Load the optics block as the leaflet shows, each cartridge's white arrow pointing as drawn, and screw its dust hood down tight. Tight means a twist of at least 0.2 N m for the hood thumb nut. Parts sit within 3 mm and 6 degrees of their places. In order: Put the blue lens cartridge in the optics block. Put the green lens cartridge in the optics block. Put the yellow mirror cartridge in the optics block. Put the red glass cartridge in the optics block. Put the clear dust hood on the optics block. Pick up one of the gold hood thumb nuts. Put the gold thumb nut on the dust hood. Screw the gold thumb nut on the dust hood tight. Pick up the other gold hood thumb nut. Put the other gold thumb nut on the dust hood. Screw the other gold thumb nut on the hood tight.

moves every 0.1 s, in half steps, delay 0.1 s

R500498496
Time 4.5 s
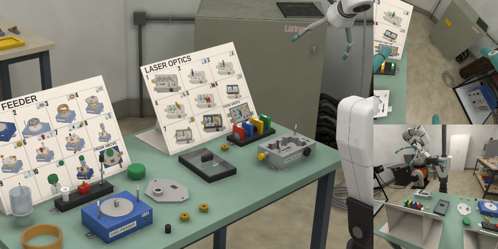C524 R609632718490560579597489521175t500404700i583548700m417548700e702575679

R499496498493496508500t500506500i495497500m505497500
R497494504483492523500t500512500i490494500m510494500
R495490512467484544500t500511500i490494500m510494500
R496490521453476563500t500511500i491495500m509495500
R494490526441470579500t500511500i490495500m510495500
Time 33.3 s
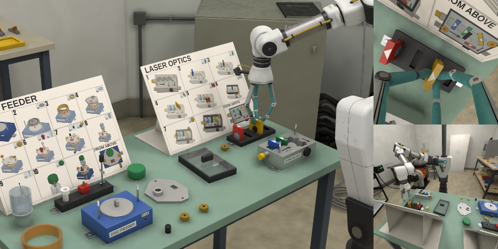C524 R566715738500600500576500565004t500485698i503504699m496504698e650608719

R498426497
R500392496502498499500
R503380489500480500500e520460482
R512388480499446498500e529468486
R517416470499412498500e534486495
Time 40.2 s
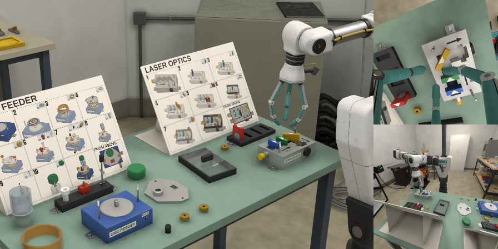C524 R579700709489599508475505403036t500473699i520512699m480512699e675622723

R367498544520574539500t500503500e416504510
R365512545511572533500t500502500e398514511
R375528542504568528500e397522509
R407544531502550520500
R443550518501530513500
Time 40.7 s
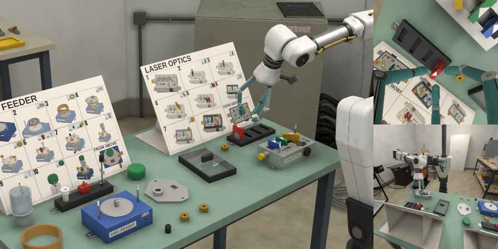C524 R553702720476593527430503428034t500476699i520512699m480512699e656624724

R474538507
hold
R498506501501502502500
hold
hold
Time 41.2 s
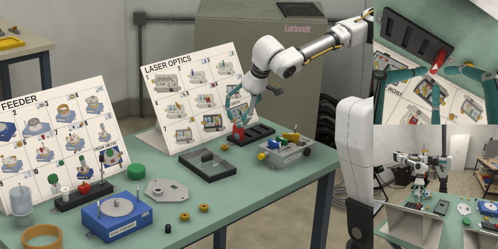C524 R547708722475592529424500435034t500476699i520512699m480512699e653627725

hold
R501514497
R501530497
R501542497
R499542498
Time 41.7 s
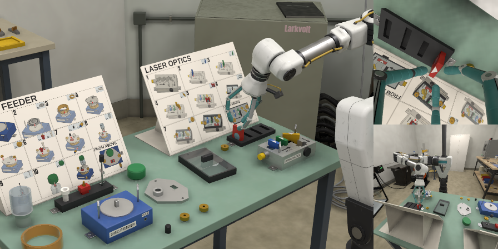C524 R548712722475592530424500435034t500476699i520512699m480512699e653629725

R498528497
R498514497
hold
hold
hold
R501498497t500504500i497497500m504498500
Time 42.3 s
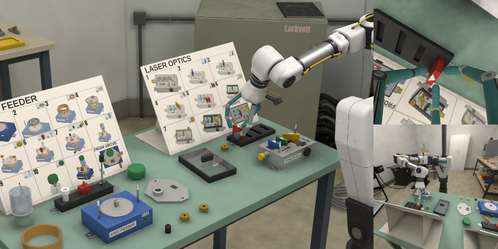C524 R547715722475592530424500435034t500476699i520512699m480512699e652632726

hold
Rt500504500i497498500m504498500
Rt500504500i496498500m504498500
Rt500504500m504498500
Rt500504500i496498500m504498500
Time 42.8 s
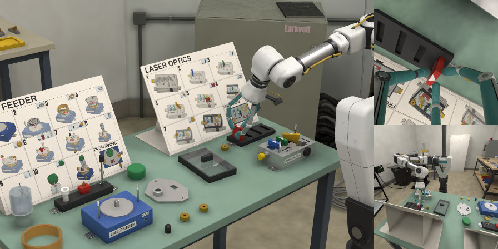C524 R548716722475592530424500435020t500484699i515508699m487508699e652632726

Rt500504500i497498500m504497500
Rt500499500i496498500m504497500
Rt500499500i496498500m499500500
Ri496497500
Ri496497500
Ri496497500
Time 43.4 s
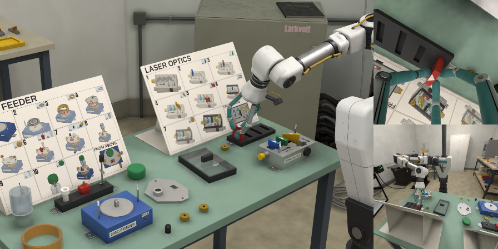C524 R548716722475592530424500435016t500483700i510506700m488507700e652632726

Rt500507498i493495497m508495497
Rt500521492i476485487m526485488
Rt500534485i462476476m539477478
Rt500537482i461474473m536476477
R499484498i462473474m538476475
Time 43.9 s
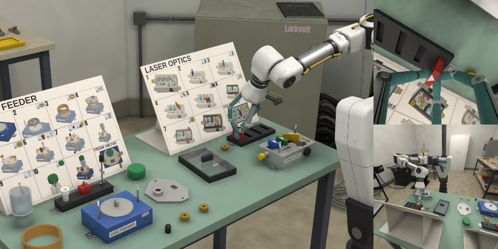C524 R548716722475592530424500435005t500486698i503505698m496505697e652632726

R499462498t500535484i461474473
R501428497e512462493
R502394495500498500500e519444489
R520380487500482500500e546442488
R551388472500456500500e593458490
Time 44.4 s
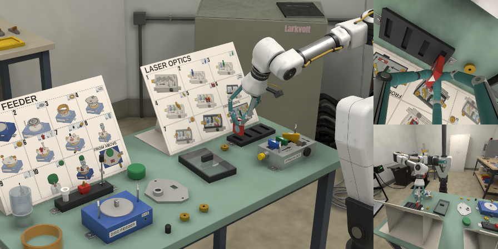C524 R548707722475592530424500435005t500487698i503506698m496506697e653627725

R589416458499426498500e638486489
R616450449500402500500e674514483
R630476441500386500500
R635492439500380500500
R632496438500378500500
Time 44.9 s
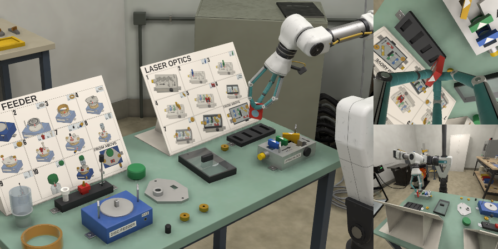C524 R566691713463592511472500404005t500487698i503506698m496506697e687626721

R631498436499378498500
R624508438499382498500e608538456
R614528441499388498500e586536461
R587546451499412498500e558532472
R556558469499444498500e537534484
